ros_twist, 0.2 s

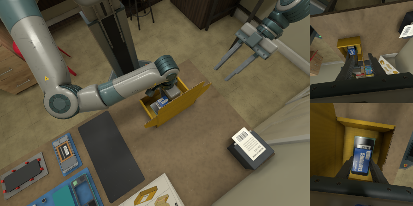R 525 12 48, 5 0 -100, -100 0 -5, 54. L 607 217 218, 0 -65 -76, 100 -1 0, 50. Base. Camera 737 -153 718, -33 15 -93, 55 84 -6

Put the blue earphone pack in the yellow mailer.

right_twist: {linear: {x: 0.000, y: 0.000, z: 0.000}, angular: {x: -0.01, y: 0.01, z: 0.00}}
right_gripper: {position: 0.067}
left_twist: {linear: {x: 0.000, y: 0.000, z: 0.000}, angular: {x: 0.00, y: 0.00, z: 0.00}}
left_gripper: {position: 0.050}
cmd_vel: {linear: {x: 0.000, y: 0.000}, angular: {z: 0.00}}
